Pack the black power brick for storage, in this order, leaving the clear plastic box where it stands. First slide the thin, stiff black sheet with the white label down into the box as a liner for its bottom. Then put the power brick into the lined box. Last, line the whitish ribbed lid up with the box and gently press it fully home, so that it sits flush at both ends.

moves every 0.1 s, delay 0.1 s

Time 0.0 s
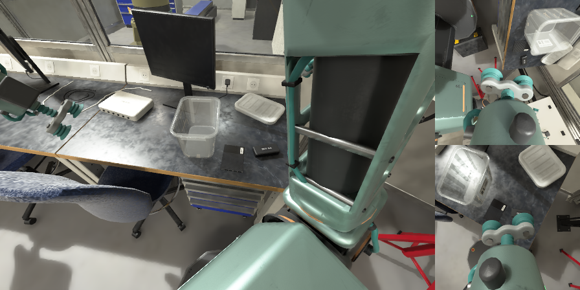C550 R559555358476583550586494550040e522492283 L431554310547585522523464590040e392510221

hold
R500502500 L500502500
R500507500e500507500 L500507500e500507500
R500514500e500515500 L500514500e500515500
R500521500e500521500 L500521500e500521500
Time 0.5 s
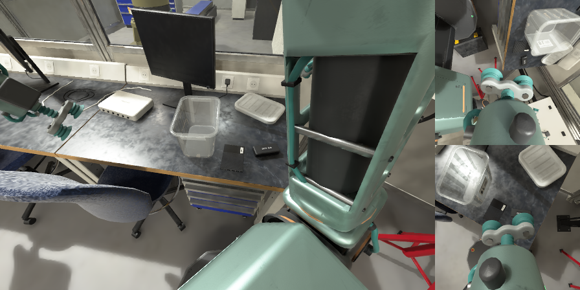C550 R559556358476583550586494551040e521492284 L431555310547585522523464590040e392511221

R500526500e500522502 L500526500e498523500
R500526500e500522502 L500526500e498523500
R500522500e500521500 L500522500e500522500
R500521500e500521500 L500521500e500521500
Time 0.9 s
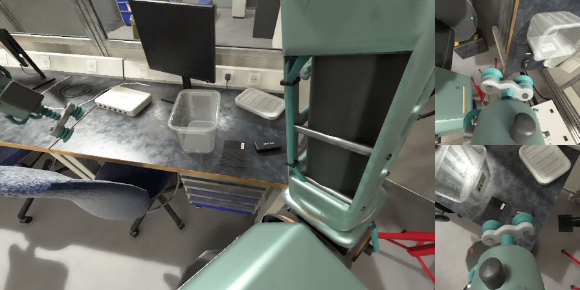C550 R559557357476583550586494551040e522492284 L431556310547585522523464590040e392511221

R500521499e500521500 L500521499e500521500
R500520500e500521500 L500520500e500521500
R500519500e500521499 L500519500e501520500
R500521500e500521500 L500521500e500521500
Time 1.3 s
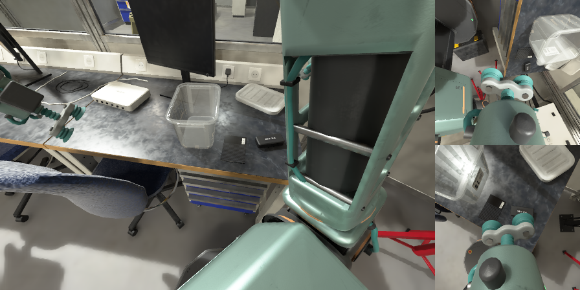C550 R559557358476583550586494551040e521492284 L431556310547585522523464590040e392511221

R500521500e500521500 L500521500e500521500
R500519500e500521500 L500519500e500520500
R500517500e501520498 L500517500e502519500
R500511500e501517497 L501511500e503515499
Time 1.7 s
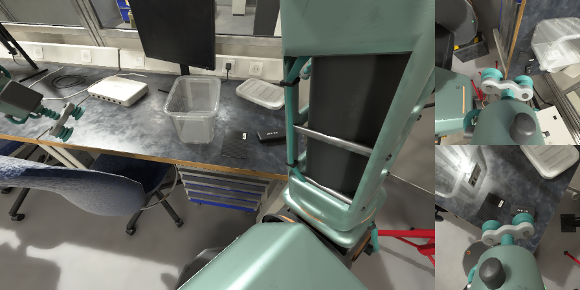C550 R559557358476583550586494551040e521491284 L431556310547585522523464590040e392510221

R501504499 Le502508500
R501501499 L500501499
hold
hold
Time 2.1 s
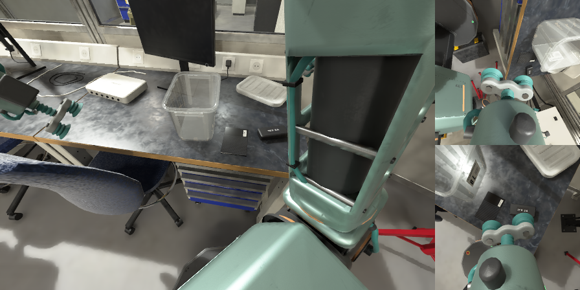C550 R559555357476583550586494551040e522492283 L431554309547585522523464590040e392510221

hold
hold
Re505497493
Re510494487
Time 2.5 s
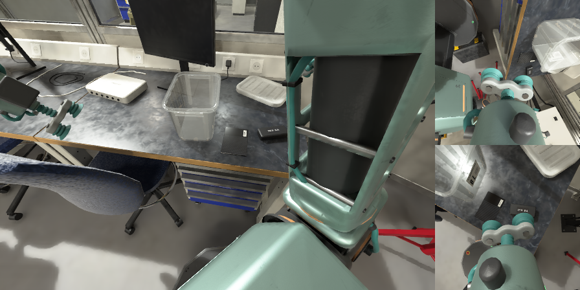C550 R559555357476583550586494551040e523492282 L431554309547585522523464590040e392510220

R499501500e510495486
R491509503500500499500e499500495
R482520506499500498500
R473530510499499496500
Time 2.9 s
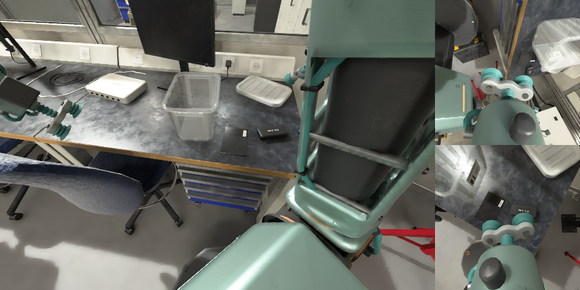C550 R557558359477583550586494551040e524491279 L431554310547585522523464590040e392511221

R468536512499499496500e479509508
R465539512499499496500e488505502
R466539511499499496500e494502502
R466539510499499495500e494503506
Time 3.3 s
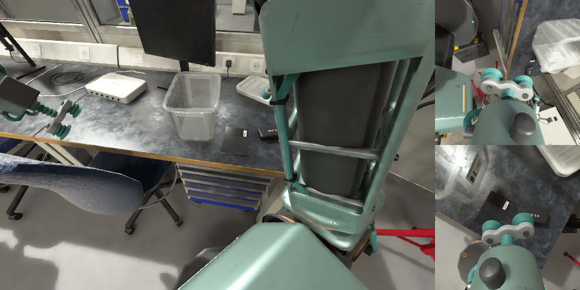C550 R544574363481586548585490552040e517494283 L431554309547585522523464590040e393511220

R465540511498499495500e492506512
R466541511497499495500e487510519
R469543510495499495500
R476545508490498495500e486516532
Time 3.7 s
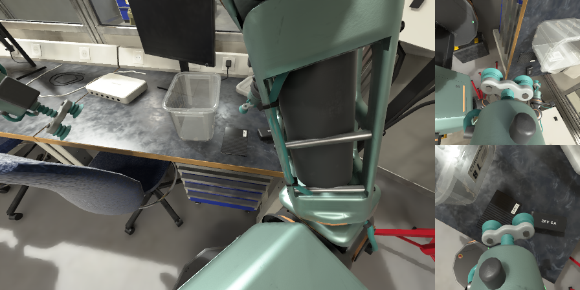C550 R528594368488590543583485554040e510499291 L431554309547585522523464590040e392511221

R485545506486498494500e499513536
R493542503484498494500e509510538
R498538501483498495500e510512538
R500535500483498496500
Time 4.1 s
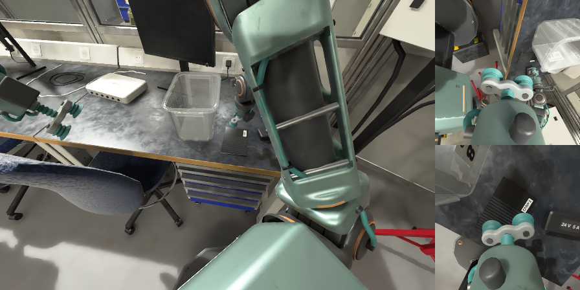C550 R524612369495598520580492560040e512504307 L431554309547585522523464590040e392511220

R500532500484499496500 L500500500
R499525500488499496500
R500518499491499497500
R500509499
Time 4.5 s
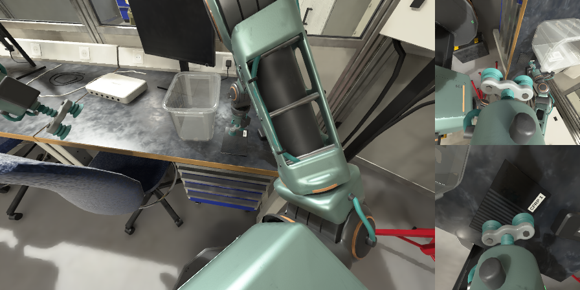C550 R524623369500600501578499562040e512511319 L431554310547585522523464590040e393510220

R500503499
hold
hold
R503513499500500500460
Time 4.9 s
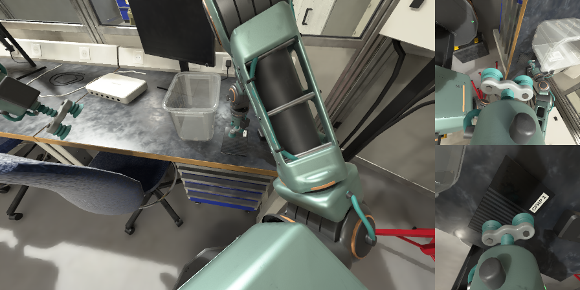C550 R524624369500600500578500562040e512512320 L431554310547585522523464590040e392511221

R506525498
R505528499
R502523500
R501517499
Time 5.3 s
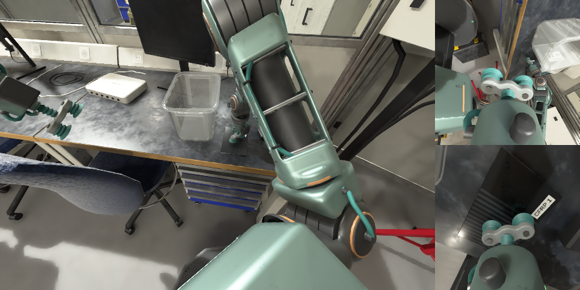C550 R525634369500600500578500562000e511518326 L431554310547585522523464590040e392511220

R500512499500500500500
Re497506504
hold
R500505500
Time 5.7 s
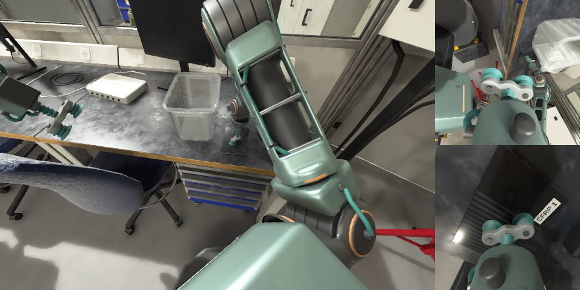C550 R526636369500600499578500562000e511520328 L431554310547585522523464590040e392511221

hold
R500504500
R500497500
R500489500
R500476500
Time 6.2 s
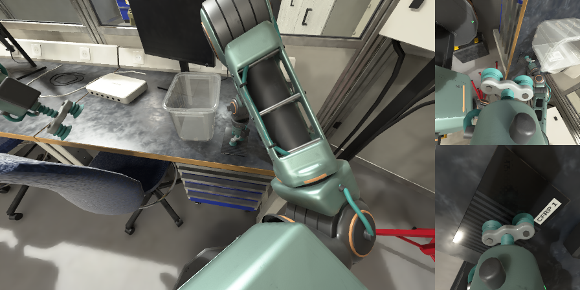C550 R526636369500600499578500562000e511519327 L431554310547585522523464590040e392511221

R501465499
R503456499500499500500
R505450500e509474472
R507447500499499500500e509476471
